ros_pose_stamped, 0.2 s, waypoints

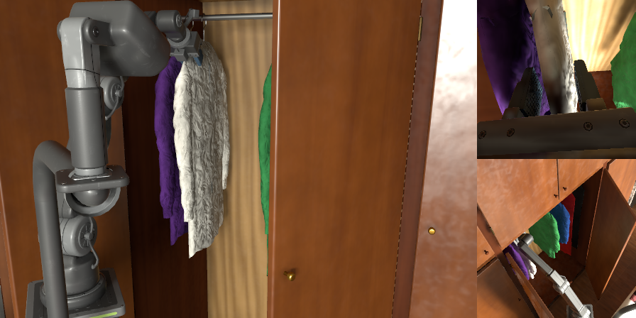R 408 417 1401, 53 64 -56, 77 -64 -1, 41. Camera -9 -923 1417, 38 89 -24, 92 -39 0
pose: {position: {x: 0.4081, y: 0.4171, z: 1.4008}, orientation: {x: -0.800, y: -0.373, z: -0.425, w: 0.202}}
gripper: {position: 0.0414}

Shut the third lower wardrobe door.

pose: {position: {x: 0.4085, y: 0.4177, z: 1.3983}, orientation: {x: -0.801, y: -0.377, z: -0.421, w: 0.198}}
gripper: {position: 0.0564}
